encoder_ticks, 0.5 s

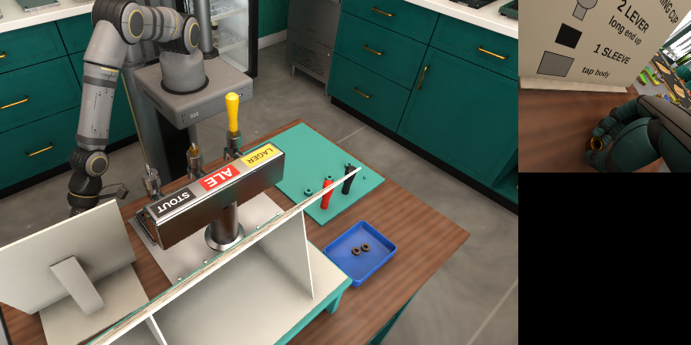R joints 57 55 -2 90 16 -2 -14, 350 -462 14, -1 0 -100, 49 -87 0, 13, tips 13 25 104, 20 52 105, 5 50 106. Torso joints 554. Base. Camera 968 -458 747, -54 46 -71, 63 77 2
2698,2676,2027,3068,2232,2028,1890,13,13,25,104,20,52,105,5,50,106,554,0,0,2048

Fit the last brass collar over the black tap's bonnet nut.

2735,2503,2085,3166,2189,2102,1852,0,13,32,103,20,48,104,5,46,104,554,0,0,2048
